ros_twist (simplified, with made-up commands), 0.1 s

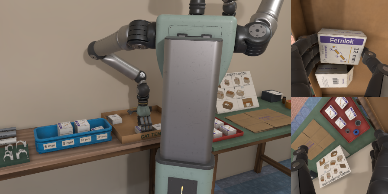R 536 -161 1293, 0 0 -100, 0 100 0, 126, tips 0 -75 145, 23 74 147, 0 74 147, -23 74 147. L 324 273 837, 0 -1 -100, 82 57 -1, 80, tips 0 52 146, 23 -46 147, 0 -45 147, -23 -45 147. Base. Camera -1098 -35 1488, 93 19 -30, 21 -98 2

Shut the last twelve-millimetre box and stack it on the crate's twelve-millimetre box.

right_twist: {linear: {x: 0.000, y: 0.000, z: 0.000}, angular: {x: 0.00, y: 0.00, z: 0.00}}
right_gripper: {position: 0.126}
right_thumb: {thumb_x: 0.000, thumb_y: 0.000, thumb_z: 0.000}
right_index: {index_x: 0.000, index_y: 0.000, index_z: 0.000}
right_middle: {middle_x: 0.000, middle_y: 0.000, middle_z: 0.000}
right_ring: {ring_x: 0.000, ring_y: 0.000, ring_z: 0.000}
left_twist: {linear: {x: -0.003, y: 0.014, z: 0.090}, angular: {x: 0.00, y: 0.00, z: 0.00}}
left_gripper: {position: 0.065}
left_thumb: {thumb_x: 0.000, thumb_y: -0.010, thumb_z: -0.001}
left_index: {index_x: 0.000, index_y: 0.000, index_z: 0.000}
left_middle: {middle_x: 0.000, middle_y: 0.000, middle_z: 0.000}
left_ring: {ring_x: 0.000, ring_y: 0.000, ring_z: 0.000}
cmd_vel: {linear: {x: 0.000, y: 0.000}, angular: {z: 0.00}}
